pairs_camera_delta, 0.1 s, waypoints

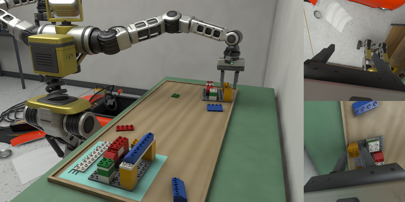R 342 -70 1162, 0 93 37, -98 -7 18, 44. L -633 -409 1564, 0 93 37, 92 14 -35, 110. Base. Camera 1272, 0 -93 -37

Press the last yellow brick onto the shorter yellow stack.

R: position x=-42 y=-8 z=-50 rotation rx=+0.1 ry=-0.2 rz=-0.3 | L: position x=+0 y=+0 z=+0 | base forward=+0 left=+0 turn_left=+0.0
